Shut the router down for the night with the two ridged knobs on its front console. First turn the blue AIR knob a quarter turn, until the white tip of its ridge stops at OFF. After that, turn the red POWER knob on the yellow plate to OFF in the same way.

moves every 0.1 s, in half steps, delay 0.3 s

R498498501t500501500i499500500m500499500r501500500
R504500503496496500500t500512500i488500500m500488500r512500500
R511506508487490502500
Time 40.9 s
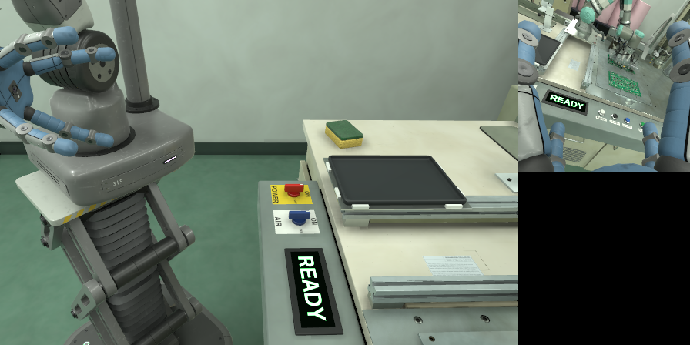C534 R453538345600506501499535406126t500427623i572500623m500572623r428500623e412485389

R519512515480484505500t500511499i489500499m500489499r511500499
R524514522474480506500t500507499i490500499m500490499r510500499
R530516525471478505500t500506500i489500500m500489500r511500500
R533520526471478505500t500505500i488500500m500488500r512500500
R534522528472478507500t500505500i488500500m500488500r512500500
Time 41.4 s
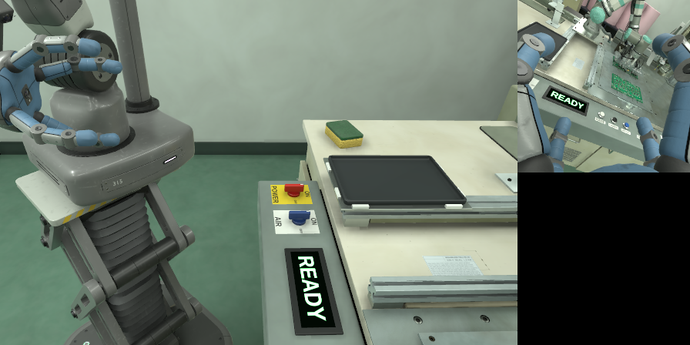C534 R457540348599510511508522403104t500441623i558500623m500558623r442500623e414485388

R534522528470478508500t500507500i488500500m500488500r512500500
R534520528470476506500t500508500i488500500m500488500r512500500
R534520528471476505500t500509500i488500500m500488500r512500500
R534522528472478507500t500509500i488500500m500488500r512500500
R534520528470478508500t500509500i488500500m500488500r512500500
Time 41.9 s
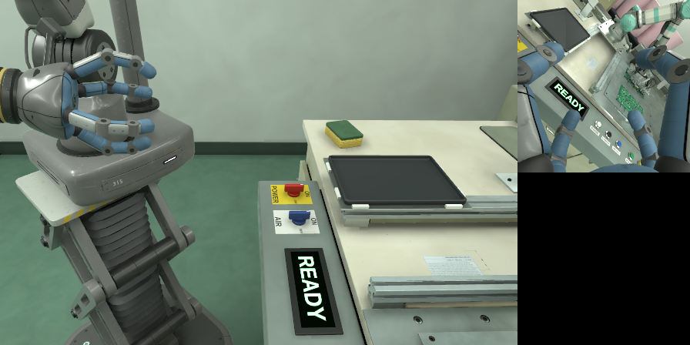C534 R467547356594521527529496404078t500450623i542500623m500542623r458500623e418485387

R535520530470478506500t500512500i489500500m500489500r511500500
R535522530471478505500t500512500i495500500m500495500r505500500
R534522528472478507500t500512500i495500500m500495500r505500500
R533522526470478508500t500504500i497500499m500497499r503500499
R533522526470478506500t500509496i482500493m500482493r518500493
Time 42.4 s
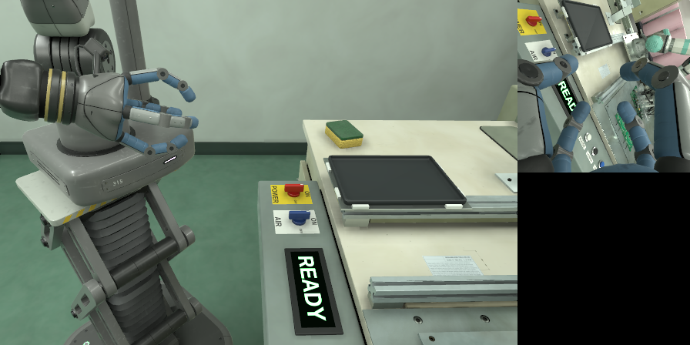C534 R476553364585535538549473417047t500466623i526500623m500526623r474500623e423484389

R534522528471476505500t500505500i499500500m500499500r501500500
R533522526471476505500t500511497i487500495m500487495r513500495
R533524526471478505500t500518492i479500487m500479487r521500487
R533524526470478506500t500499501i506500502m500506502r494500502
R533524526470478508500
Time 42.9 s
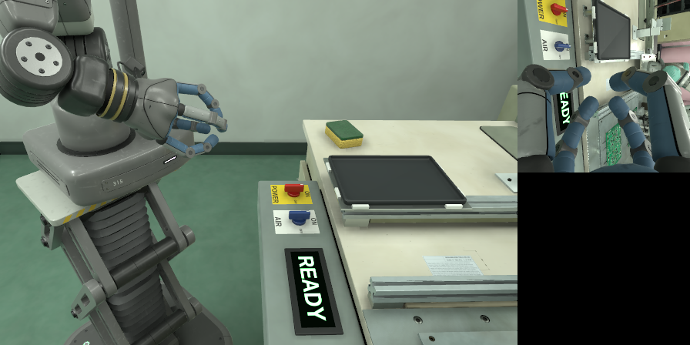C534 R486561371573552544567457439027t500477622i518500621m500518621r482500621e428484393

R533526526472478507500
R532526524471478505500
R532526524471478505500
R532528524470478506500
R531530522470478506500
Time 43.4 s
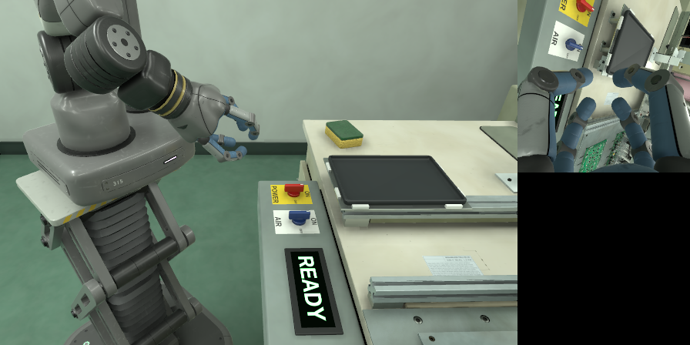C534 R495569378561568542580448468032t500477623i522500623m500522623r478500623e433484396

R530530521471478505500
R530532521471478505500
R530532521471478505500
R527534518471478505500
R526536516471478505500
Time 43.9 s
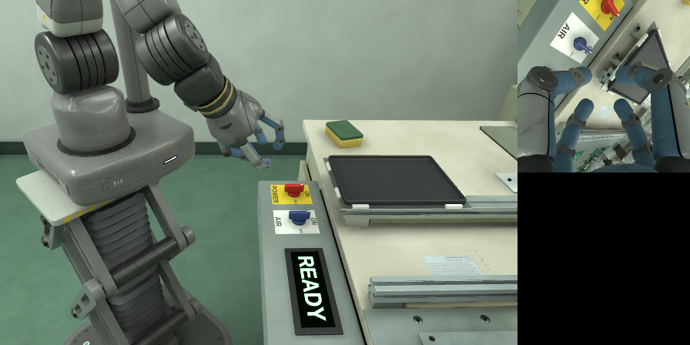C534 R504578384548581532586449501034t500476623i523500623m500523623r477500623e439484398

R525536514470478506500
R521532512470478506500
R515526508474480506500
R512520505479484504500
R505512502487490502500
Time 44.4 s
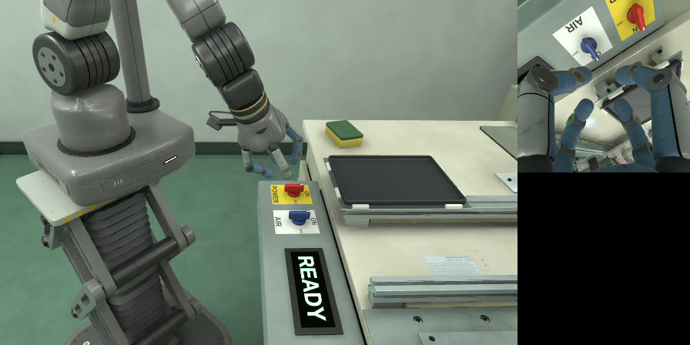C534 R511588388537591517585459532034t500476623i523500623m500523623r477500623e448487400

hold
hold
R496496500500500500500
hold
R500500500498498501500
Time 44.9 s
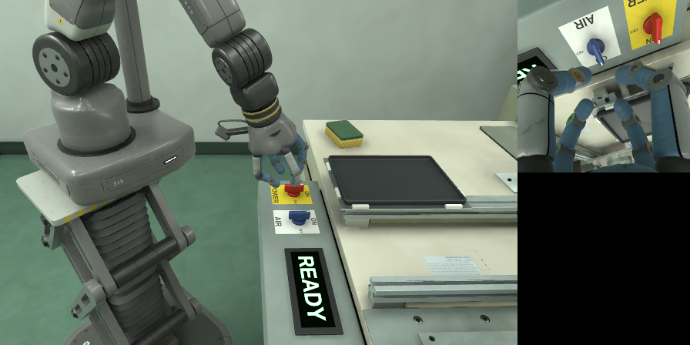C534 R513592388534593511583465543034t500476623i523500623m500523623r477500623e451488401

R507514501496490509500
R515528504491482518500
R521542503490480521500
R524550504489480519500
R522552505489478519500
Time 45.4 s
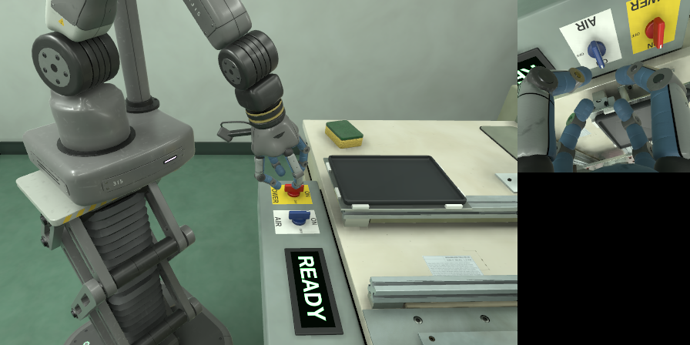C534 R515595389527596509582472550034t500476623i523500623m500523623r477500623e456491400

R517550503489478519500
R510544502489480519500
R505536502491482518500
R503526501493488513500
R500518500496494506500
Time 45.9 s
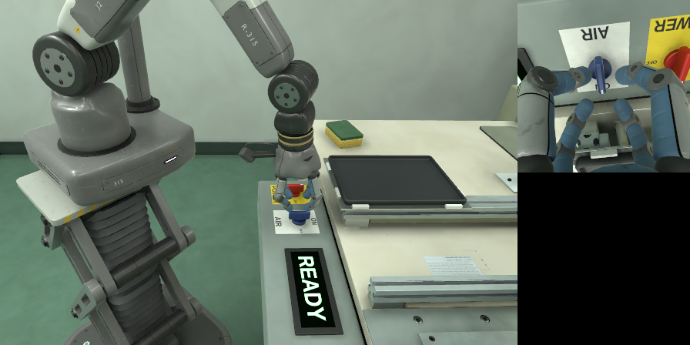C534 R520609389507600503574493567034t500476623i523500623m500523623r477500623e470503400

R498512501
R496506502
hold
R497498499
hold
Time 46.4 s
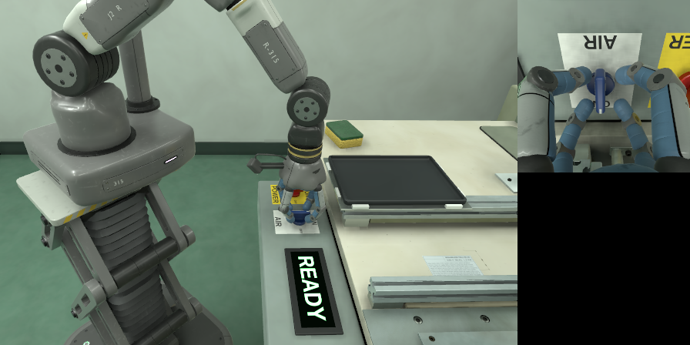C534 R520614389500600500570500572034t500476623i523500623m500523623r477500623e475508401

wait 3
R496496500
R496494500
R496496500
hold
hold
Rt500501500i499500500m500499500r501500500
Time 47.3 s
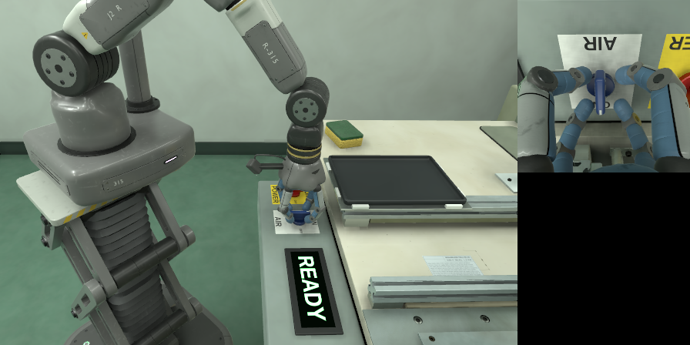C534 R520614389500600500570500572034t500476623i523500623m500523623r477500623e474508401

R499498498t500504500i495500500m500495500r505500500
R498498496498500501500
R500498496t500504500i495500500m500495500r505500500
Rt500504500i495500500m500495500r505500500
Rt500504500i495500500m500495500r505500500
Rt500504500i495500500m500495500r505500500
Rt500504500i495500500m500495500r505500500
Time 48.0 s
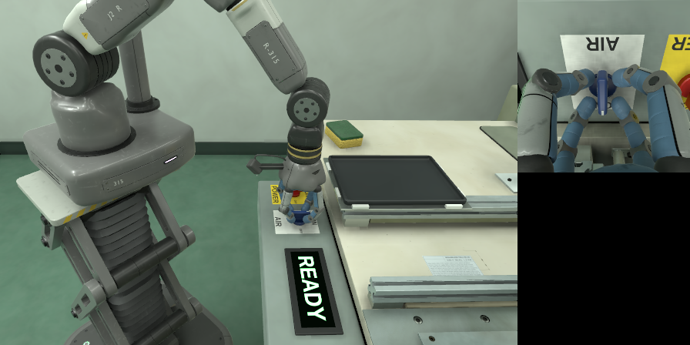C534 R520614388500600499570501572025t500481623i519500623m500519623r481500623e475508400

Rt500504500i495500500m500495500r505500500
Ri499500500m500499500r500500499
Rt500512493i481500488m500481488r519500488
Rt500524483i466500472m500466472r535500472
Rt500531473i459500456m500459456r542500457
R497496499500510500500t500529475i461500459m500460459r540500459
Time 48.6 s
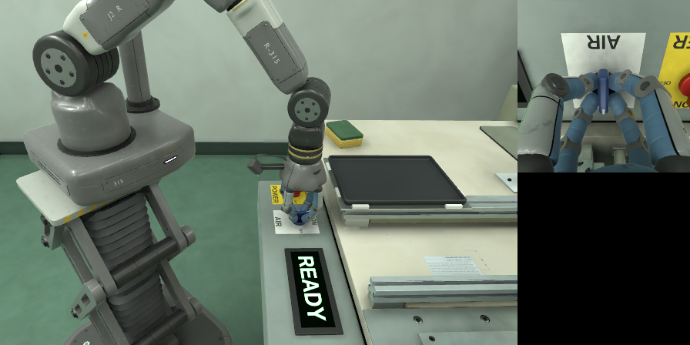C534 R521614388500600499570501572015t500486624i514500624m500514624r486500624e475508400

R497496499500526500500t500528476
R497496499499550498500r540500460
R497496499499574498500
R497496499500596500500
R497496499502608499500
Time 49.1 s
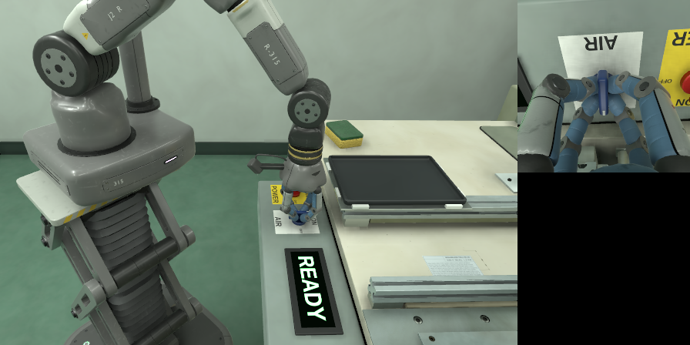C534 R521615388500600500578500562010t500489621i511500622m500512622r488500622e475508400

R497496499500612500500
R497496499500610500500
R497496499500596500500
R496496497500582500500
R496496497500562500500
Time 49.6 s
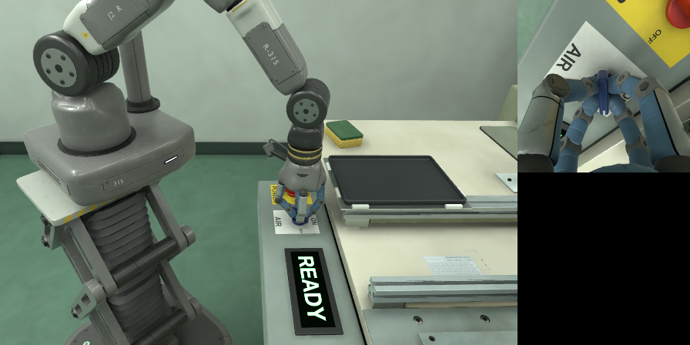C534 R521615388500600500597500475010t500489621i511500622m500512622r488500622e475508400

R496496497500544500500
R496496497501524502500
hold
Ri462500461
hold
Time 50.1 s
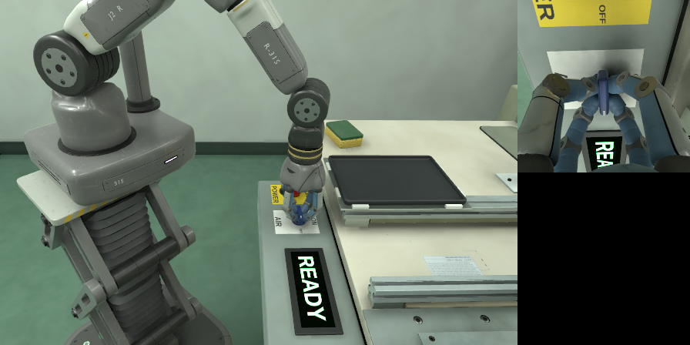C534 R521615389500600499567499426010t500488621i510500622m500512622r488500622e475508400

R495496498500504500500t500523484i468500473m500466472r533500473
Rt500508496i487500493m500486493r513500493
R495494498t500499500i501500500m500501500r499500500
Rt500497500i503500500m500503500r497500500
Rt500495499i504500499m500505499r495500500
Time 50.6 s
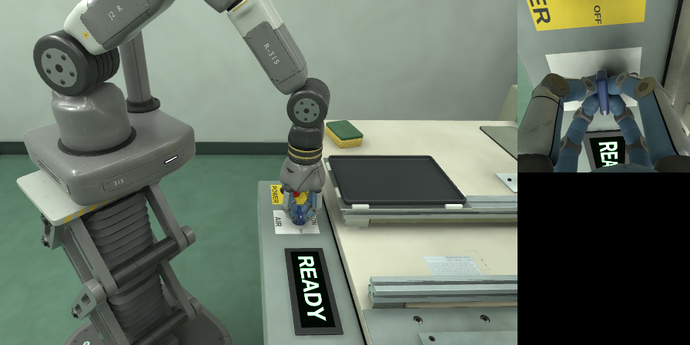C534 R521615388501600499567499425011t500488622i510500622m500512623r488500622e475508400

Rt500490500i511500499m500510499r489500500
Rt500489501i513500500m500511500r489500501
R497498499t500493501i510500501m500511500r492500501
Rt500498501i504500501m500504501r497500501
Rm500500501
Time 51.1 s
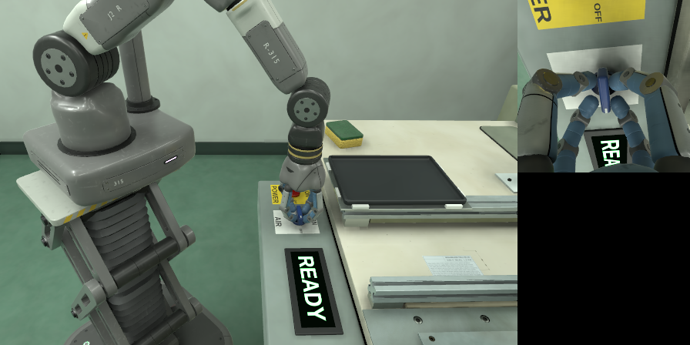C534 R521614388500600499565499424030t500478622i520500622m500521622r480500622e474508400

R498496501t500501500
R496490502t500501500m500498500
R497482504
R497470513500498500500
R497460526500496500500
R495458545500494500500
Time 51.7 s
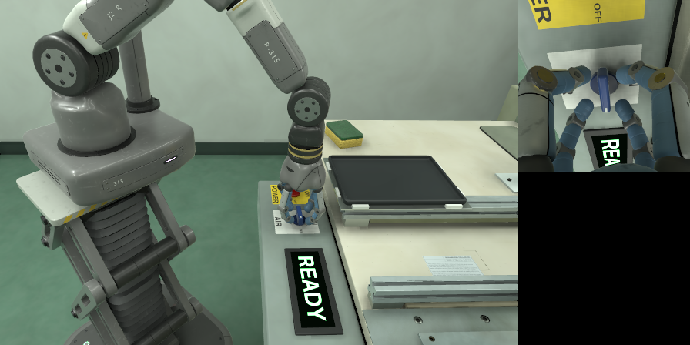C534 R521613388500600499565500424035t500476623i524500623m500525623r476500623e474507401

R496466560500492500500
R496484569500492500500
R496504569500492500500
R498520555502494499500
R496532538503496501500
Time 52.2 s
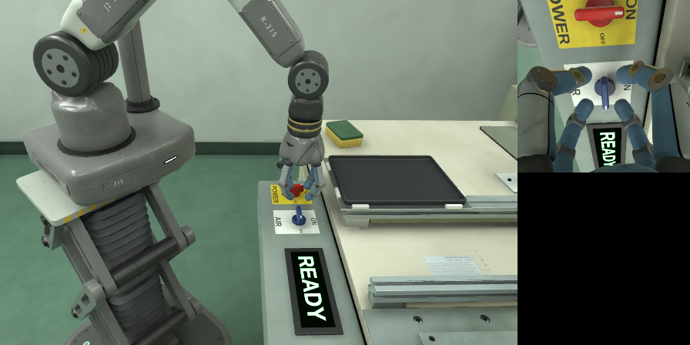C534 R520605399500600499569499428035t500476623i524500623m500524623r477500623e470501408

R496534520
R498528510
R497518504
R496510502
R497504499
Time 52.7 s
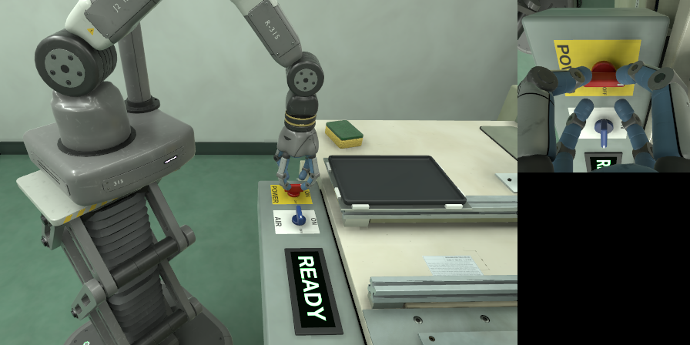C534 R520612410499600500572500431035t500476623i524500623m500524623r477500623e474505412

R497500499
hold
hold
Rt500504500i496500500m500495500r505500500
R497498499499500498500
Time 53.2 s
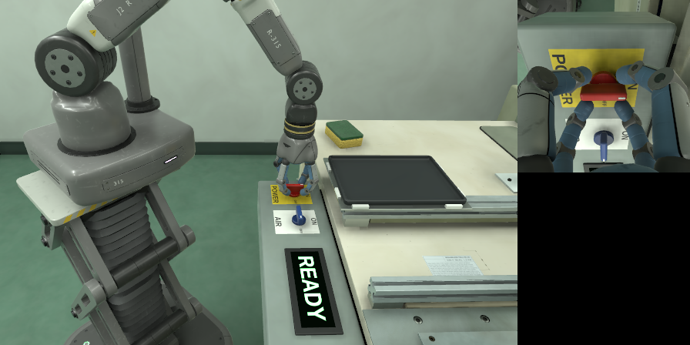C534 R520614411500600500572500431035t500476623i524500623m500524623r477500623e475506412

Rt500504500i496500500m500495500r505500500
Rt500505500i496500500m500495500r506500500
Ri496500500m500495500r506500500
Rt500504500i496500500m500495500r506500500
Rt500505500i495500500m500494500r506500500
Ri495500500m500494499r501500499
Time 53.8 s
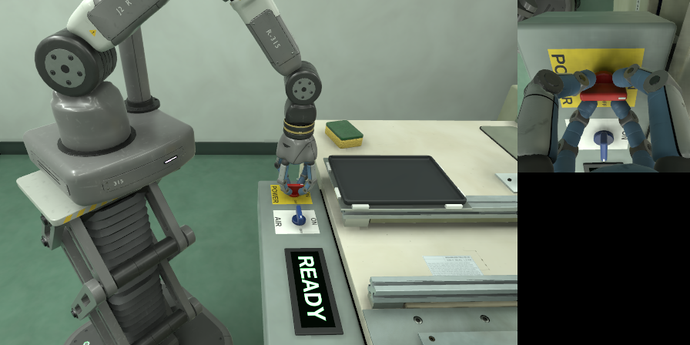C534 R520614411500600499572499431022t500483623i519500623m500518623r483500624e475506412

Rt500505500i495500500m500494499
Rt500499500i495500500m500499499
R497498499t500507496i491500495m500489494r513500494
R497498499500502500500t500520487i474500481m500471479r531500480
R497498499500512500500t500530476i462500464m500460462r541500463
R497496499502526499500t500531474i461500460m500459458r541500459
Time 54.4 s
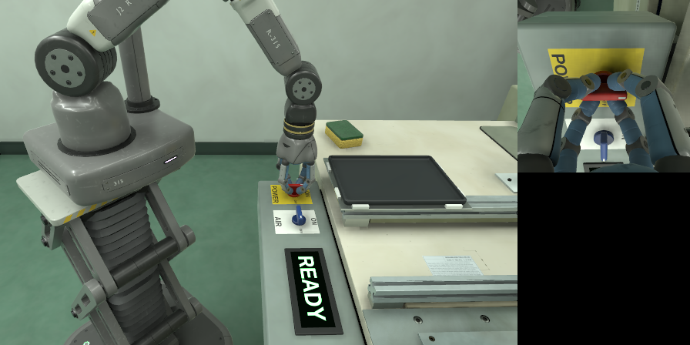C534 R520614411500600499572499431014t500486623i513500624m500514623r486500623e475506412

R497496499502550499500i461500459r541500458
R497496499502574499500t500529475
R498496501502592499500
R498496501502604499500
R498496501502610499500
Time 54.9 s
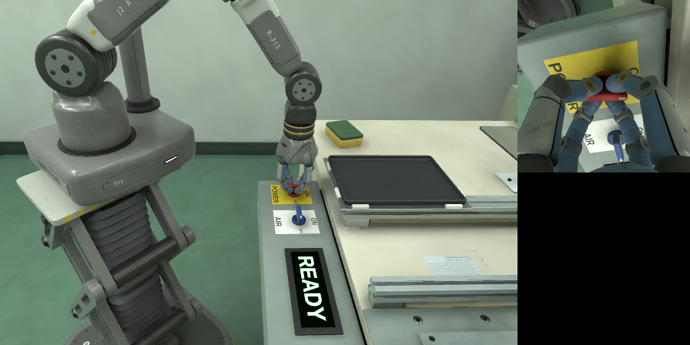C534 R520615410500600500543500410009t500489622i512500622m500511622r488500622e475506412

R498496501502610499500
R497496499502598499500
R497496499503582496500
R497496499501560497500
R497496499501542497500
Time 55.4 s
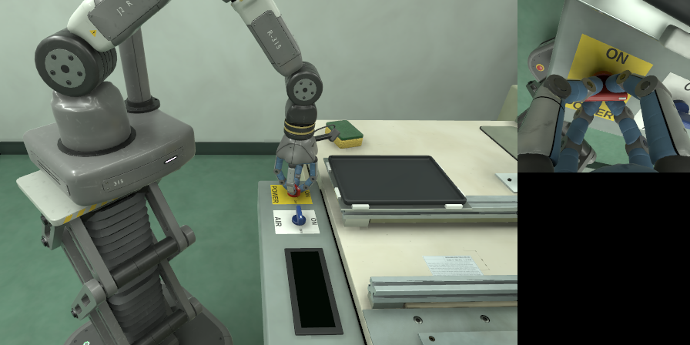C534 R520615410499600499450499413009t500489622i512500622m500511622r488500622e475507412

R498496501501522497500
hold
hold
hold
hold
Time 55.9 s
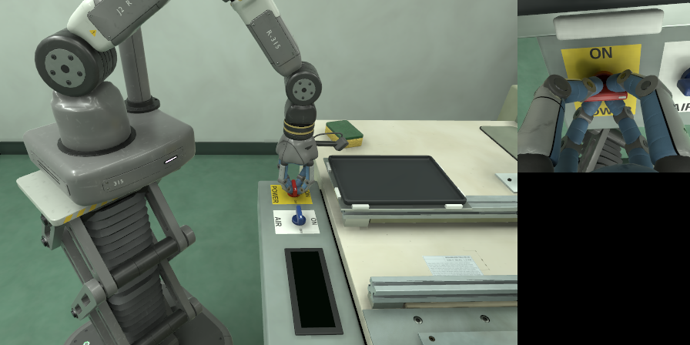C534 R520615410500600500426500432008t500489622i513500622m500511622r488500623e475506412

Rt500525479i463500465m500464465r538500464
Rt500507493i483500486m500484487r518500486
Rt500483501i512500499m500514500r488500499
Rt500475502i524500501m500526501r475500501
Rt500472502i527500501m500530501r472500501
Rt500484501m500522501r477500501
Rt500495500i508500500m500509500r491500500
Rm500501500r499500500
R497496499
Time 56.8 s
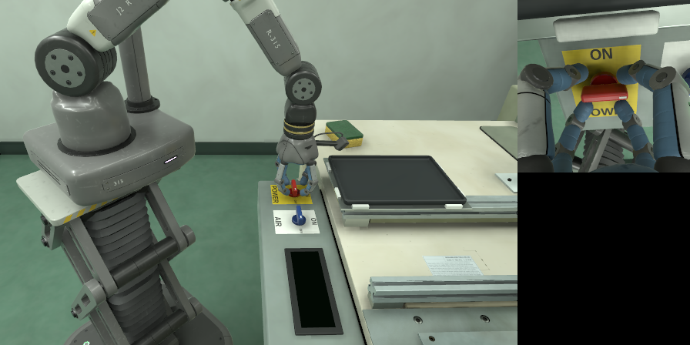C534 R520614411501600500425500434055t500464623i533500623m500533623r467500623e475506412

Rt500501500
R497492499i499500500
R496488500
R496478500
R493466499501500497500
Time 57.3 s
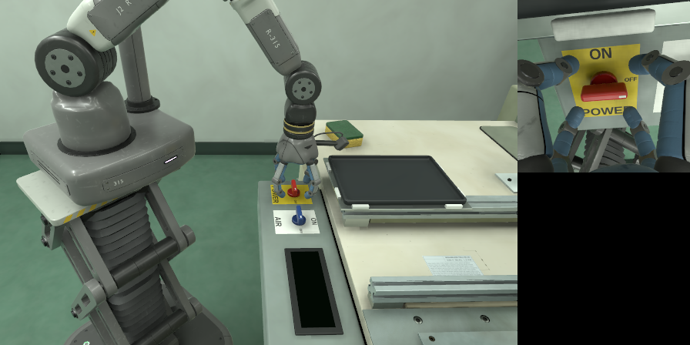C534 R520614411501600500424500435061t500463623i538500623m500537623r463500623e474506412

R488452499500500491500
R479440499500500482500
R471434501501500475500
R464432500501500470500
R461436497500500473500
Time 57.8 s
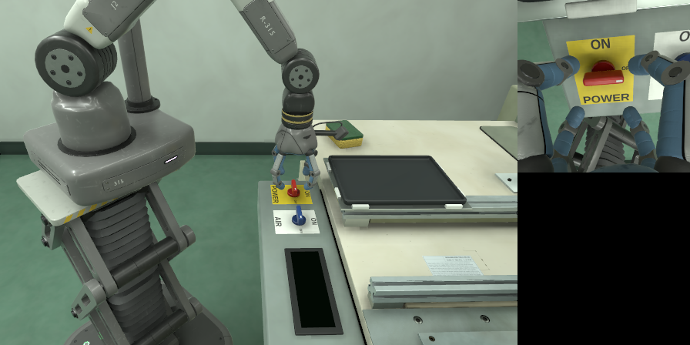C534 R519606410505600500425504435061t500463623i537500623m500537623r463500623e467498412

R461446497499500476500
R469458500500500478500
R478470500501500484500
R486482498500500491500
R492492497500500496500
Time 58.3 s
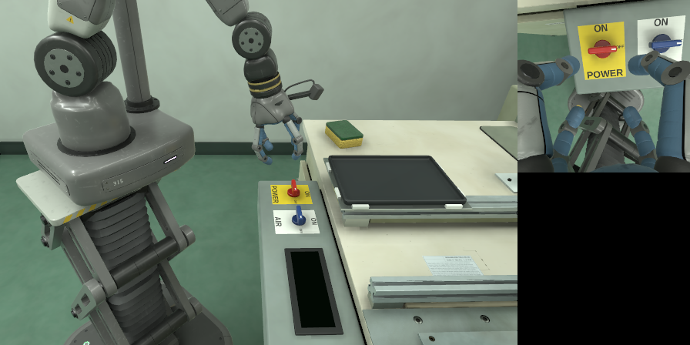C534 R510590410530595500428523435061t500463623i537500623m500537623r463500623e445485413

hold
R497498499
hold
hold
hold
